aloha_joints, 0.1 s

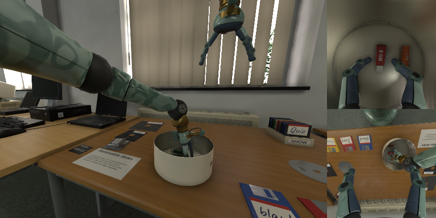R joints 126 18 -94 84 116 -97 -23, 413 -10 323, 0 0 -100, 0 100 0, 83, tips 0 -49 96, 0 49 97. L joints 91 27 -110 75 104 -55 38, 475 60 28, -2 -29 -96, -100 7 0, 32, tips 0 22 96, 0 -21 97. Torso joints 281. Camera 125 32 252, 93 33 -16, 34 -94 0
[1.588, 0.463, -1.911, 1.304, 1.821, -0.966, 0.666, 0.39, 0.000, 0.022, 0.096, 0.000, -0.021, 0.097, 2.191, 0.317, -1.645, 1.469, 2.024, -1.697, -0.407, 1.00, 0.000, -0.049, 0.096, 0.000, 0.049, 0.097, 0.281]

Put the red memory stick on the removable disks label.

[1.585, 0.441, -1.940, 1.276, 1.850, -0.947, 0.622, 0.28, 0.000, 0.017, 0.096, 0.000, -0.016, 0.097, 2.193, 0.316, -1.644, 1.467, 2.025, -1.699, -0.408, 1.00, 0.000, -0.049, 0.096, 0.000, 0.049, 0.097, 0.280]
